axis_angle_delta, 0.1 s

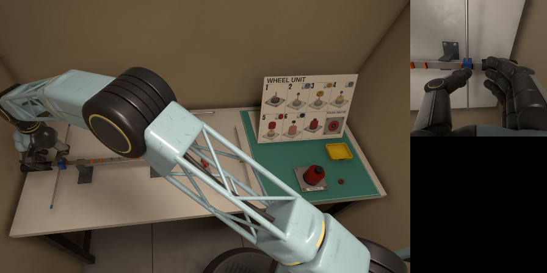R 958 35 124, 7 6 -100, 79 61 9, 28, tips 0 -27 175, 30 24 178, 0 25 178, -30 24 178. Base. Camera 314 187 929, 23 -53 -81, -87 -49 8

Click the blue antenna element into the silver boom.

position: -1.2 -0.8 0.7; rotation: 0.66 -0.75 0.07 1.2; gripper: 2.8; thumb: 0.0 0.0 0.1; index: 0.0 0.1 0.0; middle: 0.0 0.0 0.0; ring: 0.0 0.0 0.0
base: 0.0 0.0 0.0
